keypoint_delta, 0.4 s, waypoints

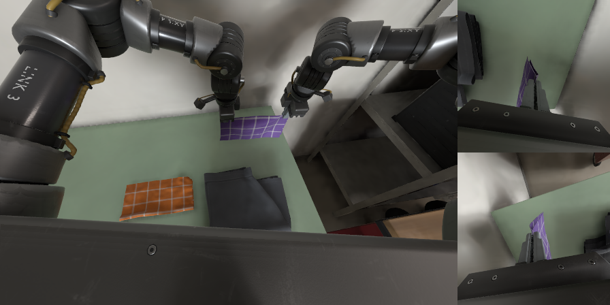R 223 454 459, -2 97 26, 8 26 -96, 2. L -12 453 438, -2 97 25, -8 -25 96, 3. Base. Head 3 58. Camera 1453, 0 85 53, 100 0 0

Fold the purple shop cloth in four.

R486492493503499499501498508 L486492504505497508503500499 B500500500 E499500
